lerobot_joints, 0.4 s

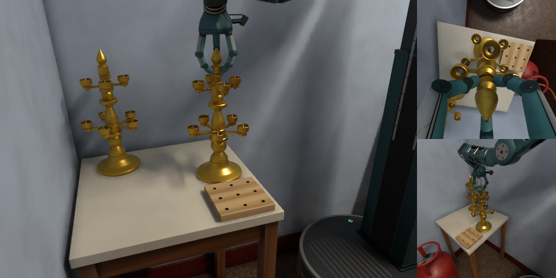R joints -1 52 49 -40 -111 -82, 610 -62 1063, 0 0 -100, 33 94 0, 25, tips 0 -21 151, 18 10 151, -18 10 151. Torso joints 828. Base. Camera 893 815 1252, -25 -88 -41, -96 29 -3
{"j1.pos": -0.5, "j2.pos": 51.9, "j3.pos": 48.8, "j4.pos": -40.5, "j5.pos": -111.0, "j6.pos": -81.8, "grip.pos": 17, "thumb_x.pos": 0.0, "thumb_y.pos": -21.2, "thumb_z.pos": 151.2, "index_x.pos": 18.0, "index_y.pos": 10.4, "index_z.pos": 151.1, "middle_x.pos": -18.1, "middle_y.pos": 10.4, "middle_z.pos": 151.4, "t1.pos": 828.3, "forward.pos": 0.0, "left.pos": 0.0, "turn_left.pos": 0.0}

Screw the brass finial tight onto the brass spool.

{"j1.pos": -0.5, "j2.pos": 49.3, "j3.pos": 54.7, "j4.pos": -41.2, "j5.pos": -108.4, "j6.pos": -90.0, "grip.pos": 19, "thumb_x.pos": 0.0, "thumb_y.pos": -22.2, "thumb_z.pos": 151.3, "index_x.pos": 19.3, "index_y.pos": 11.6, "index_z.pos": 151.4, "middle_x.pos": -19.1, "middle_y.pos": 10.5, "middle_z.pos": 151.5, "t1.pos": 828.2, "forward.pos": 0.1, "left.pos": 0.0, "turn_left.pos": 0.0}
